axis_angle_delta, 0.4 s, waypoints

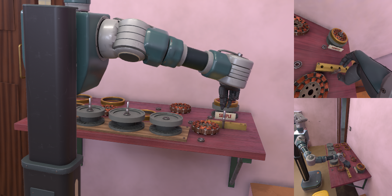R 644 -435 110, 0 1 -100, 93 -37 -1, 27, tips 15 25 124, 24 68 125, 6 68 125, -10 41 66, -21 39 60. Base. Camera -814 -447 478, 94 24 -24, 26 -96 4

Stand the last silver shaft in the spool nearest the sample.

position: 0.3 -0.4 -5.2; rotation: -0.76 -0.43 -0.48 1.1; gripper: 2.7; thumb: 0.0 0.0 0.0; index: 0.0 -0.2 0.0; middle: 0.0 -0.1 0.0; ring: 0.0 0.0 -0.1; little: 0.0 0.0 0.0
base: 0.0 0.0 0.0
